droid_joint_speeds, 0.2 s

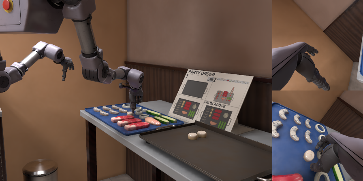R joints 26 -8 61 10 -54 -29, 612 -145 895, 0 0 -100, 89 46 0, 49, tips 15 15 125, 23 79 125, 5 79 126, -11 40 66, -27 37 59. L joints -3 2 125 157 62 -166, 513 236 1088, 39 28 -88, -86 -23 -45, 96, tips 15 12 123, 26 -105 124, 5 -106 125, -16 -106 122, -40 -102 103. Torso joints 622. Base. Camera -703 -823 1261, 88 44 -17, 45 -89 0

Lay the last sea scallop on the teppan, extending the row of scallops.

[-0.11, -0.13, 0.01, -0.15, 0.10, 0.04, 0.52, 0.000, 0.016, 0.000, 0.002, -0.008, 0.000, 0.000, -0.015, 0.000, 0.000, 0.000, 0.000, 0.000, 0.000, 0.000, 0.00, 0.00, 0.00, 0.00, 0.00, 0.00, 0.00, 0.000, 0.000, 0.000, 0.000, 0.000, 0.000, 0.000, 0.000, 0.000, 0.000, 0.000, 0.000, 0.000, 0.000, 0.000, 0.000, 0.000, 0.000, 0.00]
